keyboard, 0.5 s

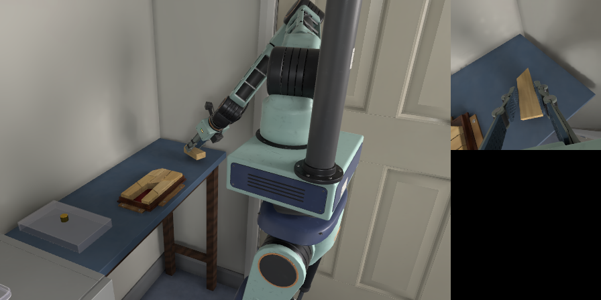R -107 561 1242, -47 71 52, 74 0 67, 36. Base. Camera 625, 1 42 91, 100 -2 0

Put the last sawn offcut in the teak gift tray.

> a45 r29 s93 e20 x11
